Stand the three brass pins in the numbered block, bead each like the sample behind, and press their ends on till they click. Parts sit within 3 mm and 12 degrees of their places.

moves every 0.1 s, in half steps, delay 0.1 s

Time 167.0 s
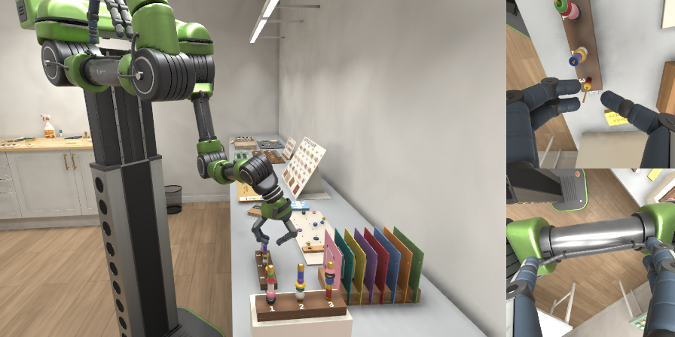C516 R415472433500600500579500438126t500425646i512574647m488574647e453496405 L514617444490600499598509482022t500520630i512481630m488482630e460575521

L567508604501454496500
L566510603503454497500
L564512602503454497500
L561514599503454497500
L561514599503454497500
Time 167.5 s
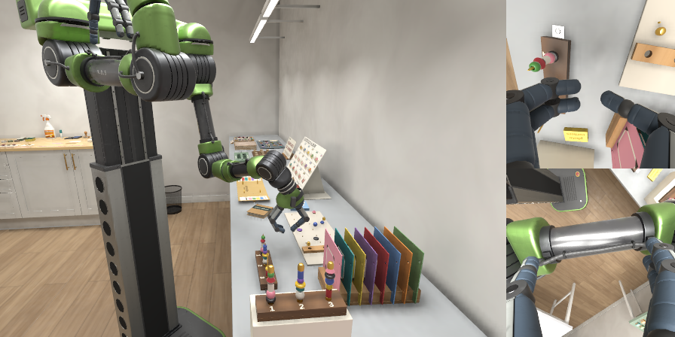C516 R415471433500600500579500438126t500425646i512574647m488574647e453496405 L530619468493600497598507520022t500520630i512481630m488482630e460577530

L561516596501454496500
L561518596503454497500
L561520596504454496500
L561520596504454496500
L561520596504454496500
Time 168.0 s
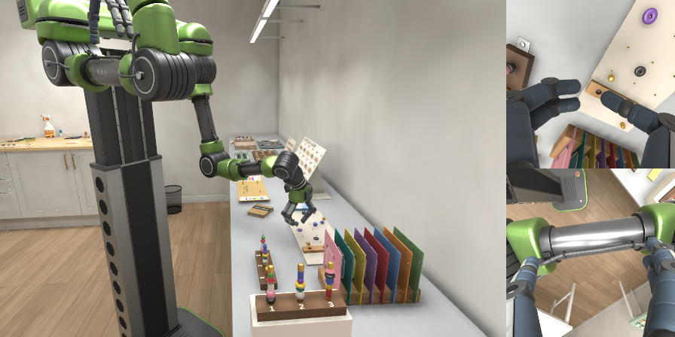C516 R416471433500600500579500438126t500425646i512574647m488574647e453496405 L541623486496600497587505548022t500520630i512481630m488482630e461577534

L561522596503454497500
L560526598504454498500
L560528598504454498500
L563528597504454498500
L563528597506454497500
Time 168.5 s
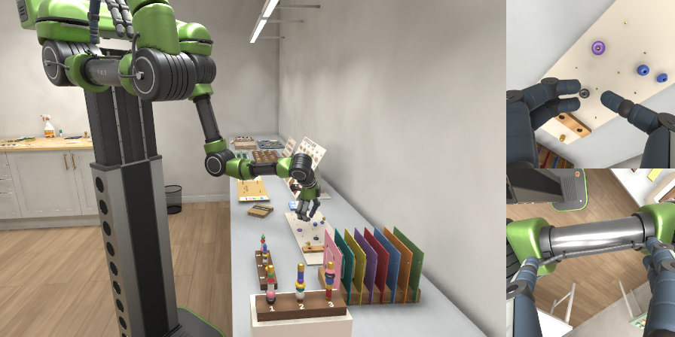C516 R416471433500600500579500438126t500425646i512574647m488574647e453496405 L555628507498600498566503575022t500520630i512481630m488482630e466577535

L558532593504456498500
L543534572504466498500
L528534547503478497500
L511526524
hold
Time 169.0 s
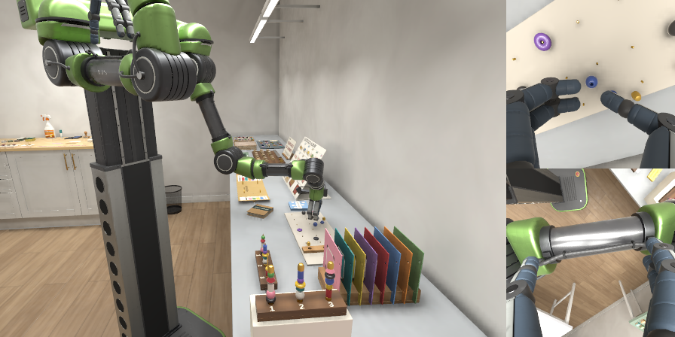C516 R416471433500600500579500438126t500425646i512574647m488574647e453496405 L565636523500600500544500590022t500520630i512481630m488482630e475574536

L499502501
L497498500500500500500
hold
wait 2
L499510499
L497522497
